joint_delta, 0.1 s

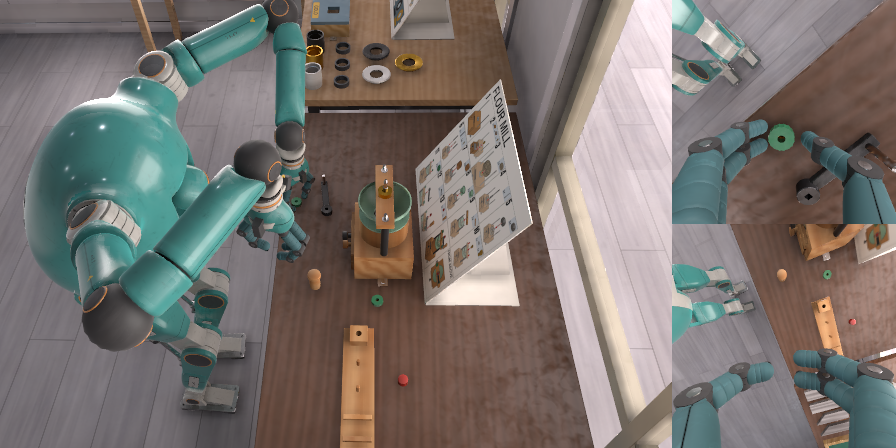R joints 140 88 -88 115 -57 100 -105, 386 -252 346, 0 0 -100, 96 -30 0, 19, tips 0 -19 129, 12 17 131, -12 17 130. L joints 115 60 -113 127 -98 56 137, 368 153 18, -1 0 -100, 68 73 -1, 36, tips 0 27 145, 12 -26 147, -12 -26 147. Torso joints 429. Base. Camera 549 -874 1221, -5 62 -79, 100 3 -3

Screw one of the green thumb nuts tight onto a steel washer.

Rt500500500i500500500m500500500 L500501500501499500500499t500498500i500502500m500502500 B500500500
